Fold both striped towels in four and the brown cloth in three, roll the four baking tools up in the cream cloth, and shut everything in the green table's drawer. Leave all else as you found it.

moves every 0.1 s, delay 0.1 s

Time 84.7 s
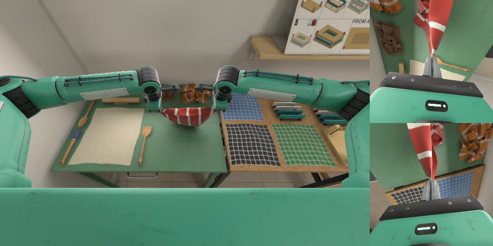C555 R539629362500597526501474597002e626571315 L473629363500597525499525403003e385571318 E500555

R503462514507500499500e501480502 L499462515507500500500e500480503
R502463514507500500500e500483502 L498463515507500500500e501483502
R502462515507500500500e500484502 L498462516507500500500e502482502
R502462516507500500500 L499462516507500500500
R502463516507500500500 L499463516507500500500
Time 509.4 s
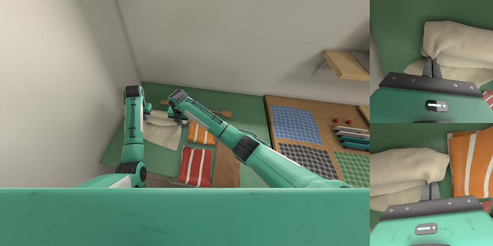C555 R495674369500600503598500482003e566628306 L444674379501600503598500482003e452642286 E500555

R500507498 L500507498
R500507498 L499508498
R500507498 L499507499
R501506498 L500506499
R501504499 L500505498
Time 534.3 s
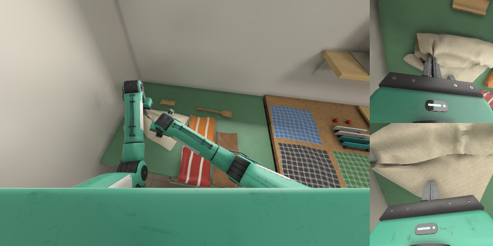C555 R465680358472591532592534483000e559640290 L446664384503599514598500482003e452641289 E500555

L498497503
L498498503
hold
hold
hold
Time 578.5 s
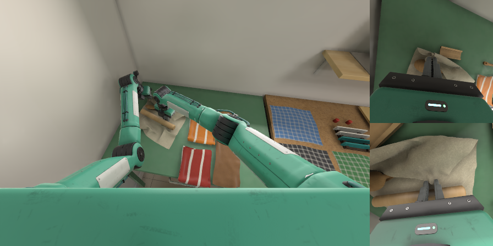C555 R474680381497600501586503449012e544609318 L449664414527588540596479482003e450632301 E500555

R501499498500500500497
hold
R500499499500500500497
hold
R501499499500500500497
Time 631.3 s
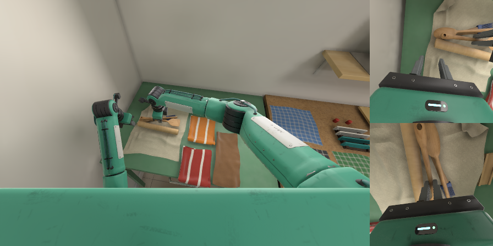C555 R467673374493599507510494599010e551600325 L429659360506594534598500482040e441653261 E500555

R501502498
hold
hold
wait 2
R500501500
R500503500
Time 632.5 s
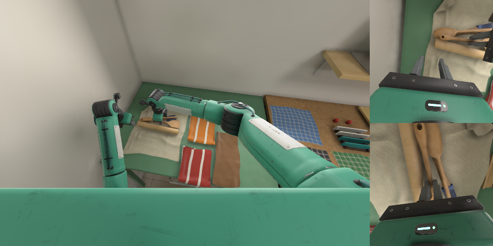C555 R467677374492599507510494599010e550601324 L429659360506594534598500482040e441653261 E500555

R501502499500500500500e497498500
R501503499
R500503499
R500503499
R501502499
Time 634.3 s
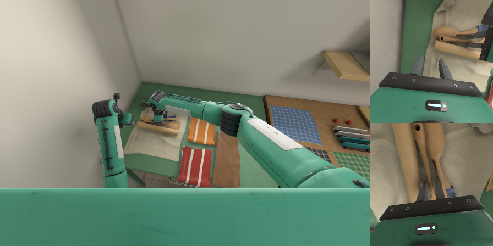C555 R467679374493600506510494599018e549602323 L429659360506594534598500482040e441653261 E500555

R501488499 L502498503500504501500
R501482499 L502497505501506502500
R502479499 L503496507501508503500
R503478500 L504495511501512504500
R504479501501501500500 L505496514501514505500
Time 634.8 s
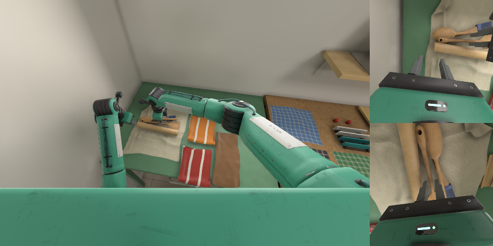C555 R467673374493600507510494599018e551599325 L430658362506594534596503474044e439652263 E500555

R505482502502501500500 L505497515501515505500
R508486503502501499500 L505497516501516505500
R511489506502501498500 L506497516501516506500
R513490507502501499500 L506497516502515506500
R515491509502501499500 L507498515502515505500
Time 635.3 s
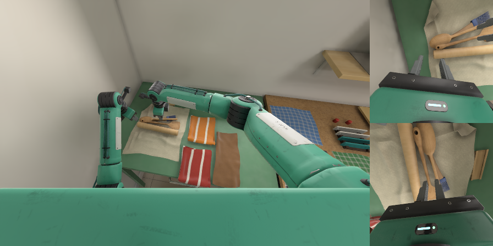C555 R470665376494599510512491599018e555596327 L432657371506594533584513448044e431649270 E500555

R517492510503502499500e511493504 L507498516501515505500
R518493511503502498500e510492504 L507498516501516505500
R518494511502501498500 L507498516501516505500
R519494512502501499500 L507498516501515505500
R519495512502501499500 L507497517502515505500
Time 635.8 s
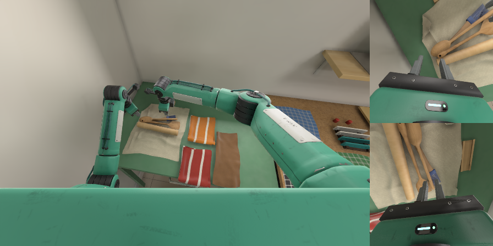C555 R478661381497599514514487598018e561592329 L435657380507594533565521427044e425645277 E500555

R518497511502501499500 L507498517502515506500
R517498511503501498500 L508499517501515506500
R516499510503501498500 L508500518501516505500
R515500510502501499500 L508501518501516505500
R516502511502501499500 L509504518501515505500
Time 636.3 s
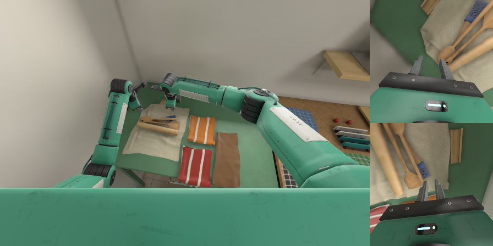C555 R488660388500598519515482597018e567591330 L439657391506594533536529411044e421639288 E500555

R516504511502501499500 L510506518500515505500
R515506510502501499500 L510509518500515505500
R515507510503501499500 L510511519501516505500
R516508511503501499500 L510513519501516505500
R516509511502501499500 L511513518500515505500
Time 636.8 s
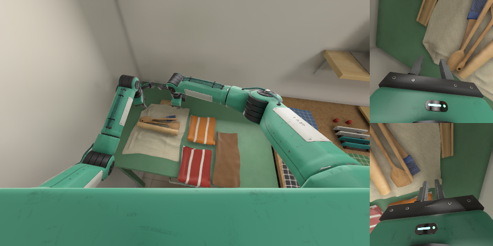C555 R495663394502598522517478596018e570592329 L444661400506595531510531405044e421634294 E500555

R513509510502501499500 L510512516500513505500
R511509508502501499500 L509511514501511504500
R509506505 L506508510501509503500
R507504504e497499500 L504505507501506502500
R503501502501500500500 L503501503500503501500
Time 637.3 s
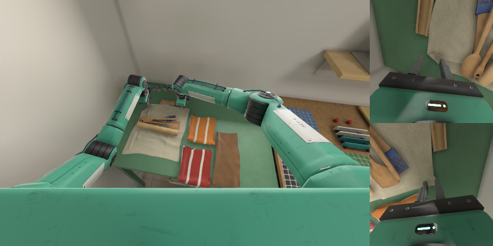C555 R501668399504597525518475595018e571593328 L448668409506595530485531406044e423629302 E500555

hold
R500499498 L500499499
L500499499
R501499499500500500526
R501499499498500500500 L503499498499500500500
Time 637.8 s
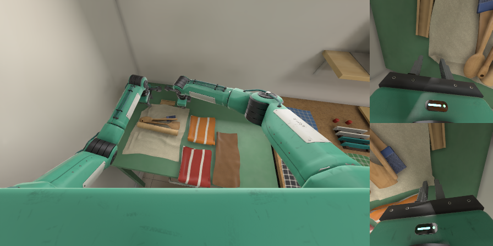C555 R502669400504597526518474595018e571593329 L449669410506595530482530406044e423628303 E500555

R500499498496500500500 L505499498496500501500
R500501497494500501500 L508501498493500502500
R501504497492500502500 L510503498490500502500
R501509497490501502500 L510507497488500502500
R500512497489501502500 L509510497487500502500
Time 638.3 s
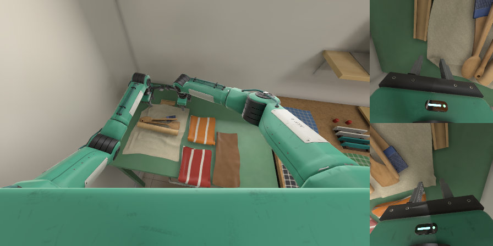C555 R502670399503599517518483597044e568594329 L452670410504598521482521404044e427625307 E500555

R500514497489500501500 L506513497487500503500
R501514497491500501500 L503512498489500503500
R500512497495500501500 L501511498
R501510498 L500509498498500500500
R501507498 L500508498
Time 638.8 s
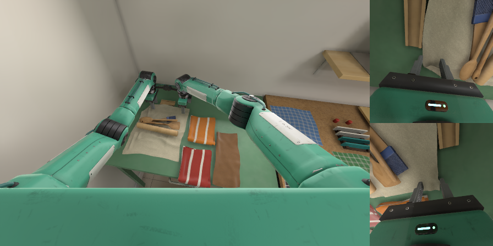C555 R502678398500600500519500598044e556596326 L454678409500600501482501402044e436615316 E500555

R501505498 L500504498
L500502498
hold
hold
L501498499
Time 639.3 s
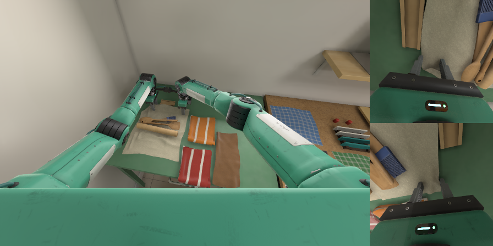C555 R502680399500600500519500598044e555597326 L454680409500600500482500402044e436615317 E500555

hold
hold
hold
R501500499 L500500498
R501501499 L500501498
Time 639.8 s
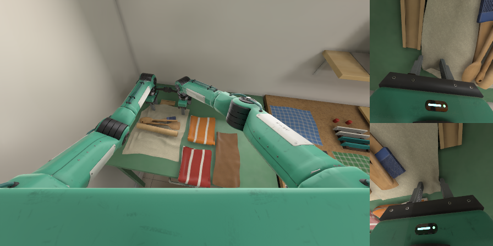C555 R502680399500600500519500598044e555597326 L454680409500600500482500402044e436614317 E500555

R500501498 L500501498
R501501498 L501501498
R501501498 L501502498
R501501498
R501502498
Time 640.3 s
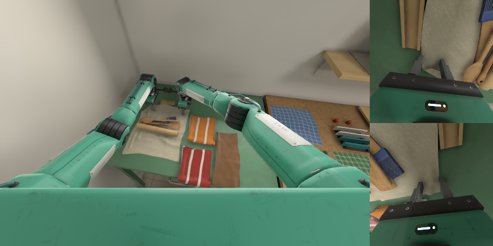C555 R502681399500600500519500598044e553597326 L454681409500600501482501402044e437615317 E500555

hold
hold
R501501497500500500497 L501502498500500500497
L500502497
R501501496 L500501495499500500497
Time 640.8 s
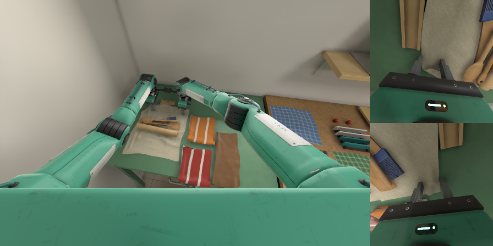C555 R502681399500600500519500598043e553597326 L454681409500600501482501402041e437615317 E500555

R501501495500500500497 L500501495
R501501495 L500501495500500500497
R501500495500500500497 L499502495
R500501495 L499502495500500500497
R500501496500500500497 L499501495
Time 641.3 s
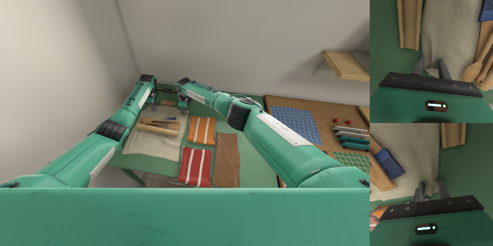C555 R502681398500600500519500598035e556598326 L454681408500600501481501402035e436616316 E500555

R500500496 L499501495499500500497
R500500495499500500497 L499502495
R500501495 L499502495500500500497
R500501496500500500497 L499501495
R500501495 L499501495499500501497
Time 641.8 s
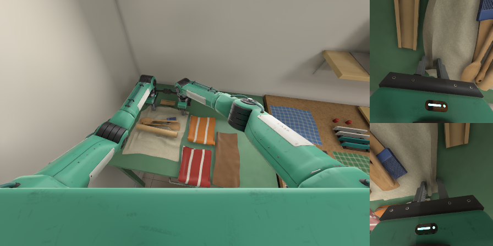C555 R501681396500600500519500598026e557598326 L454681407501600501481502402027e434618314 E500555

R500500495500500500497 L500502495
R501500496 L500502495500500500497
R500501496500500500497 L499501495
R500501496 L499501495499500500497
R500501496500500500497 L500502495
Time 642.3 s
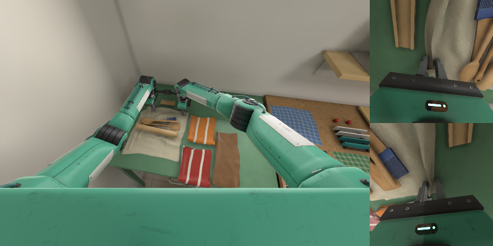C555 R501681395501600500519500598020e558599326 L453681405500600501481501402021e434620313 E500555

R500501496 L500502496500500500497
R501500497500500500497
R501501498 L500501497499499500497
R501501499500500500497 L500502498
L500502498500500500497
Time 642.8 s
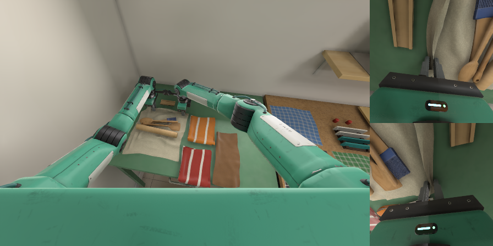C555 R501681394501600500519500598014e559599326 L453681405500600501482501402012e433620313 E500555

R501501498500500500497
L500502498499500500497
R501501499500500500497
hold
hold
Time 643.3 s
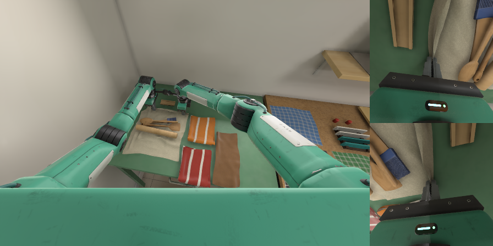C555 R501681394500600500519500598002e559599326 L453681405500600500482500402003e433620313 E500555

hold
hold
R501499499501500500497 L500500498501500500497
R501497499 L500498497
R500494498502500500500 L500495497502500500500
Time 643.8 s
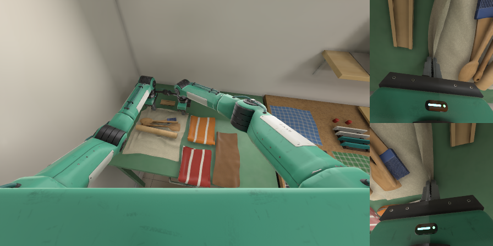C555 R501681394500600500519499598002e560599326 L453681405500600501482501402002e433620313 E500555

R500491497503500500505 L500492497503500500505
R500490497503499500500 L500490497503500500500
R500490497503499500500 L500490497503500500500
R500492498503500500500 L500493498503500499500
R500494498 L500495498
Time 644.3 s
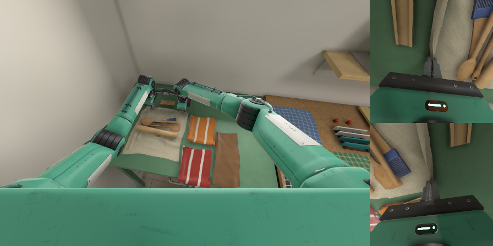C555 R501677393501600506518494598002e566598326 L453677403501600506482506402002e430624309 E500555

L501496499
R501498499
hold
hold
hold
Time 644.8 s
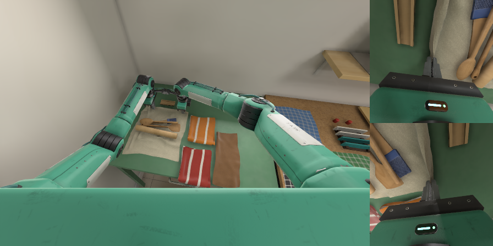C555 R501676393501600506518494598002e566598326 L453676403501600507482507402002e430624308 E500555

hold
hold
hold
hold
hold
